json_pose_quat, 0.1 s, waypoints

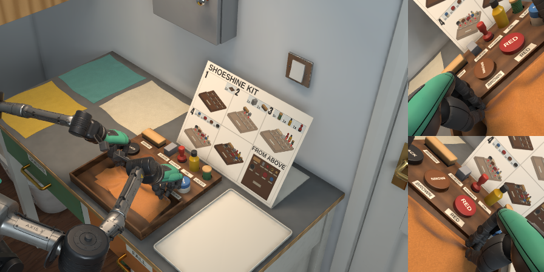R 575 -244 30, 1 0 -100, 97 22 1, 0, tips 16 30 124, 24 44 123, 6 44 123, -11 43 56, -22 42 51. L 554 -44 29, 0 0 -100, -100 8 0, 0, tips 15 -37 124, 22 -48 125, 3 -46 123, -10 -43 56, -22 -42 51. Base. Camera -69 -1127 1172, 51 57 -65, 74 -67 1
{"right": {"position": [0.575, -0.244, 0.030], "rotation": [0.002, 0.623, 0.782, 0.004], "gripper": 0.000, "thumb": [0.016, 0.030, 0.124], "index": [0.024, 0.044, 0.123], "middle": [0.006, 0.044, 0.123], "ring": [-0.011, 0.043, 0.056], "little": [-0.022, 0.042, 0.051]}, "left": {"position": [0.554, -0.044, 0.029], "rotation": [0.001, 0.680, -0.734, -0.002], "gripper": 0.000, "thumb": [0.015, -0.037, 0.124], "index": [0.022, -0.048, 0.125], "middle": [0.003, -0.046, 0.123], "ring": [-0.010, -0.043, 0.056], "little": [-0.022, -0.042, 0.051]}, "base": [0.000, 0.000, 0.000]}

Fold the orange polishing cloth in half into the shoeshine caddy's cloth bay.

{"right": {"rotation": [0.003, 0.623, 0.782, 0.004], "thumb": [0.016, 0.044, 0.121], "index": [0.023, 0.048, 0.124], "middle": [0.006, 0.049, 0.123], "ring": [-0.011, 0.043, 0.059], "little": [-0.021, 0.041, 0.052]}, "left": {"rotation": [0.000, 0.677, -0.736, 0.001], "thumb": [0.016, -0.048, 0.120], "index": [0.023, -0.052, 0.126], "middle": [0.006, -0.050, 0.123], "ring": [-0.010, -0.042, 0.058], "little": [-0.021, -0.040, 0.055]}}
